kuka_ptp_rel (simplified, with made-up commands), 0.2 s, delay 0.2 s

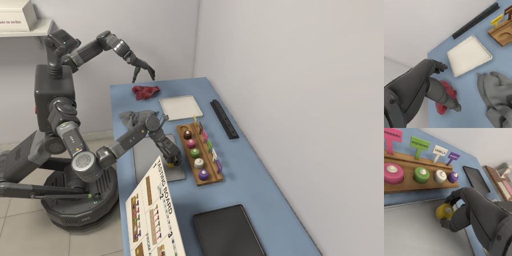R joints 68 80 -44 105 52 -91 70, 493 -523 871, 0 0 -100, 62 -79 0, 36, tips 15 21 124, 24 72 125, 6 72 125, -10 41 61, -21 40 55. L joints 122 17 -79 99 76 -98 80, 504 -9 1021, 0 0 -100, -100 0 0, 96, tips 15 12 123, 21 -106 124, 4 -106 125, -13 -107 122, -28 -104 102. Torso joints 159. Base. Camera 209 -1259 1770, 34 67 -66, 91 -40 7

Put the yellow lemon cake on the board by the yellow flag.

R: PTP_REL {A1 1.87, A2 -0.89, A3 1.00, A4 -0.60, A5 0.13, A6 -2.43, A7 -1.51}
R: GRIP(21.6)
